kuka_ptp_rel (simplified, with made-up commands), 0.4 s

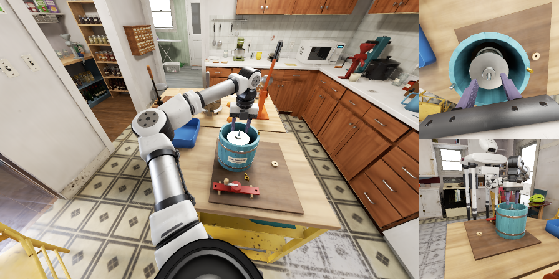R joints -30 104 81 88 77 99 128, 767 -145 213, 1 0 -100, -14 -99 0, 50. Torso joints 687. Base. Camera 254 -1 597, 75 -1 -66, -1 -100 0

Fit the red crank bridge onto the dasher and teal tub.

PTP_REL {A1 -7.19, A2 2.20, A3 -3.65, A4 13.80, A5 -5.28, A6 -0.35, A7 -20.33}
GRIP(66.4)
